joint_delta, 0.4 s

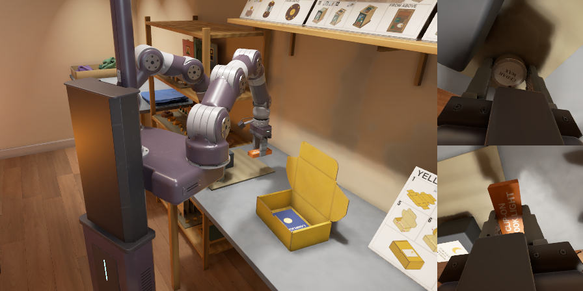R joints -13 53 13 73 -1 40 38, 540 -85 132, 1 -1 -100, -41 -91 1, 39. L joints -23 37 57 68 0 17 23, 401 46 24, 0 0 -100, 1 -100 0, 58. Torso joints 793. Base. Camera -654 -770 756, 73 55 -40, 61 -79 2

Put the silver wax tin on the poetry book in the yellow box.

R500498501502500499500490 L500463500526500510500488 B500500500
